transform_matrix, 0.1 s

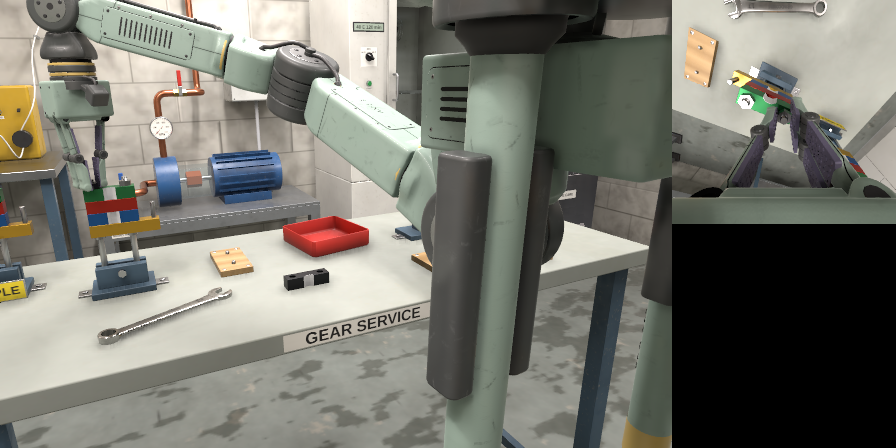R 727 355 199, 0 0 -100, -33 94 0, 16. Base. Camera -121 381 336, 84 -46 -29, -49 -87 -2
matrix: -0.943 -0.334 -0.002 0.727 -0.334 0.943 0.001 0.355 0.001 0.002 -1.000 0.199; gripper: 0.016
base: 0.000 0.000 0.000

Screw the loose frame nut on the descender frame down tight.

matrix: -0.993 0.122 -0.001 0.727 0.122 0.993 0.002 0.358 0.001 0.002 -1.000 0.199; gripper: 0.000
